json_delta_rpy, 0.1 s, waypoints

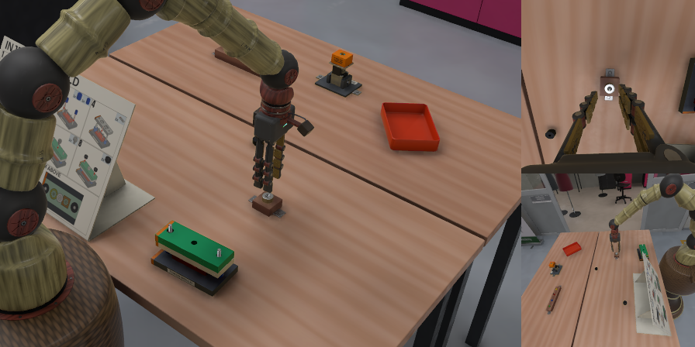R 630 8 90, -1 0 -100, -95 -32 1, 44. Base. Camera -245 -981 1100, 52 60 -61, 78 -62 5

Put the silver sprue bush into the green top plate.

{"arm": {"position": {"x": -1.3, "y": -0.6, "z": -7.0}}, "base": {"forward": 0.6, "left": 0.8, "turn_left": 0.0}}
